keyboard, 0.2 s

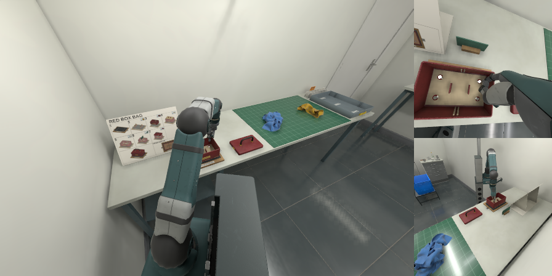R 19 586 637, -13 80 -59, 17 61 78, 0, tips 33 78 95, 29 110 121, 5 41 64. Base. Head -83 41. Camera 723, 0 66 75, 100 0 0

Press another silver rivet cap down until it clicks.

> f23
